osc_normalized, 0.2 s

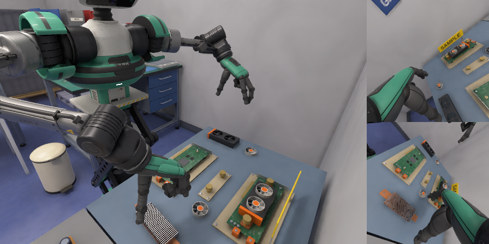R 535 -216 118, 23 -14 -96, 8 99 -12, 96, tips 15 -12 123, 23 106 124, 6 106 125, -10 40 66, -21 39 60. L 454 216 222, 0 0 -100, -100 -1 0, 96, tips 15 12 123, 23 -106 124, 6 -106 125, -10 -40 66, -21 -39 60. Base. Camera 753 -405 471, -57 67 -47, 76 66 1

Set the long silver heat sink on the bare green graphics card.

[-0.097, 0.001, 0.020, 0.089, 0.159, -0.033, -1.00, 0.000, 0.000, 0.000, 0.000, 0.000, 0.000, 0.000, 0.000, 0.000, 0.000, 0.000, 0.000, 0.000, 0.000, 0.000, 0.000, 0.000, 0.000, 0.000, 0.000, 0.000, -1.00, 0.000, 0.000, 0.000, 0.000, 0.000, 0.000, 0.000, 0.000, 0.000, 0.000, 0.000, 0.000, 0.000, 0.000, 0.000, 0.000, 0.000, 0.000]
